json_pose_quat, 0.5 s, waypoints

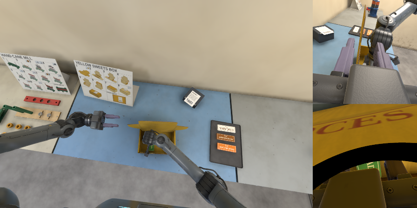R 286 50 17, 0 -1 -100, 6 -100 1, 58. L 349 234 289, 6 -100 0, -100 -6 0, 36. Base. Camera 216 6 945, 36 4 -93, 10 -99 0
{"right": {"position": [0.286, 0.050, 0.017], "rotation": [0.003, 0.999, 0.032, -0.001], "gripper": 0.058}, "left": {"position": [0.349, 0.234, 0.289], "rotation": [0.485, 0.514, -0.485, 0.515], "gripper": 0.036}, "base": [0.000, 0.000, 0.000]}

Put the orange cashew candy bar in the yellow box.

{"right": {"position": [0.281, 0.049, 0.065], "rotation": [-0.002, 0.999, 0.032, -0.001]}}
